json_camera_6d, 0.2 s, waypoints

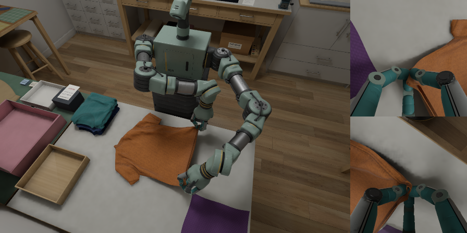R 127 57 938, -9 72 69, 95 26 -15, 0, tips 0 -10 145, 4 3 142, -5 4 143. L 37 291 766, -51 57 64, -84 -49 -23, 0, tips 0 10 143, 6 -2 143, -4 -3 141. Base. Camera 863, 0 -59 -81
{"right": {"position": [0.127, 0.057, 0.938], "rotation": [0.286, -0.642, 0.711, 0.954, 0.259, -0.150], "gripper": 0.000, "thumb": [0.000, -0.010, 0.145], "index": [0.004, 0.003, 0.142], "middle": [-0.005, 0.004, 0.143]}, "left": {"position": [0.037, 0.291, 0.766], "rotation": [-0.179, 0.656, -0.733, -0.840, -0.490, -0.234], "gripper": 0.000, "thumb": [0.000, 0.010, 0.143], "index": [0.006, -0.002, 0.143], "middle": [-0.004, -0.003, 0.141]}, "base": [0.000, 0.000, 0.000]}

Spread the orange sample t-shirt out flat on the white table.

{"right": {"position": [0.139, 0.071, 0.951], "rotation": [0.291, -0.659, 0.694, 0.955, 0.248, -0.165], "gripper": 0.028, "thumb": [0.000, 0.015, 0.127], "index": [-0.022, -0.012, 0.118], "middle": [0.022, -0.013, 0.118]}, "left": {"position": [0.049, 0.306, 0.779], "rotation": [-0.193, 0.656, -0.730, -0.860, -0.471, -0.196], "gripper": 0.024, "thumb": [0.000, -0.012, 0.128], "index": [-0.020, 0.012, 0.119], "middle": [0.021, 0.012, 0.119]}, "base": [0.000, 0.000, 0.000]}
